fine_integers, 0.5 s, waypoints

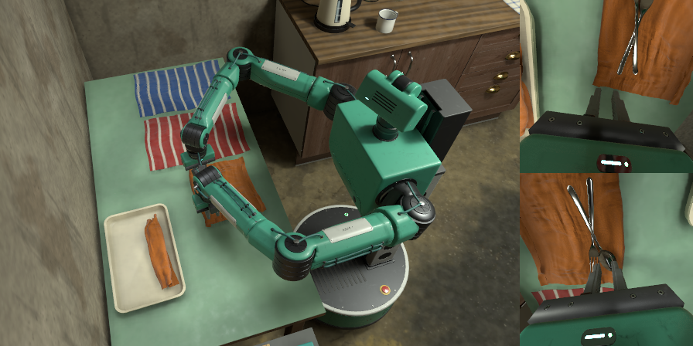R 612 -230 865, 0 0 -100, 99 14 0, 20. L 611 -50 864, -1 -3 -100, -100 -8 1, 21. Base. Camera 721 729 2139, -20 -56 -80, -95 31 2
61238,-22990,86477,-20605,-23702,-31,2008,61123,-5018,86374,22838,-21128,234,2100,0,0,0

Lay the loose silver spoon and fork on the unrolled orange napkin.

62991,-27936,87135,-22205,-21990,-258,2308,58144,-8924,85169,24884,-18871,46,2100,-11,12,1
